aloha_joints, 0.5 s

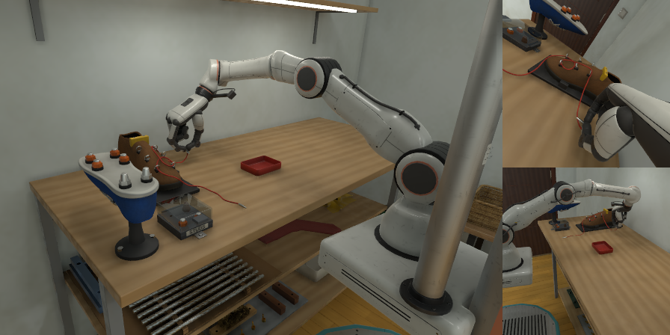R joints -9 57 43 11 92 -118, 757 252 47, 0 1 -100, -2 100 1, 0, tips 24 59 154, 26 79 156, 10 64 92, -14 60 81, -31 59 74. Torso joints 390. Base. Camera -268 726 445, 75 -55 -37, -58 -82 4
[-0.158, 0.990, 0.758, 0.196, 1.604, -2.051, 0.00, 0.024, 0.059, 0.154, 0.026, 0.079, 0.156, 0.010, 0.064, 0.092, -0.014, 0.060, 0.081, -0.031, 0.059, 0.074, 0.390, 0.000, 0.000, 0.000]

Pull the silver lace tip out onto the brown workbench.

[-0.124, 0.994, 0.843, 0.218, 1.557, -2.135, 0.00, 0.025, 0.062, 0.153, 0.026, 0.077, 0.155, 0.010, 0.064, 0.092, -0.014, 0.059, 0.081, -0.030, 0.058, 0.075, 0.390, 0.000, 0.000, 0.000]
